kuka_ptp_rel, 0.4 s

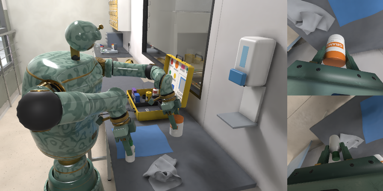R joints 133 53 -122 140 -120 80 -126, 395 -199 170, 26 5 -96, -16 99 1, 35. L joints 95 20 -81 97 100 -106 96, 558 34 175, 37 -8 -93, 22 98 0, 57. Torso joints 275. Base. Camera 566 -838 663, -18 91 -38, 98 20 3

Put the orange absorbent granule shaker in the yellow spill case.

R: PTP_REL {A1 1.85, A2 3.81, A3 -1.15, A4 0.63, A5 0.43, A6 0.99, A7 -3.84}
R: GRIP(29.8)
L: PTP_REL {A1 1.28, A2 1.03, A3 -0.66, A4 3.15, A5 1.72, A6 -1.13, A7 4.21}
L: GRIP(51.3)
